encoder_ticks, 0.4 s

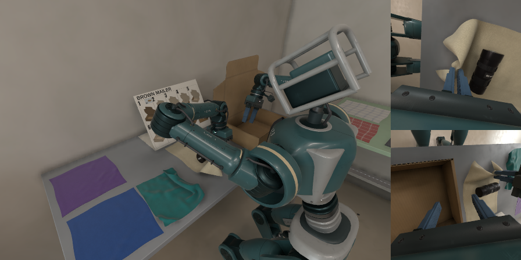R joints 112 60 -93 122 -58 77 -123, 355 -148 146, -4 42 -91, -7 90 42, 72. L joints 121 29 -111 117 -60 76 -11, 333 79 78, -13 1 -99, 99 0 -13, 8. Torso joints 266. Base. Camera -135 629 624, 65 -56 -52, -66 -75 -2
3326,2735,992,3431,1386,2928,649,72,3420,2375,789,3385,1362,2911,1922,8,266,0,0,2048

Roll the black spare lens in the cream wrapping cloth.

3326,2735,992,3431,1387,2928,649,72,3397,2352,793,3240,1442,2992,1808,7,266,0,0,2048
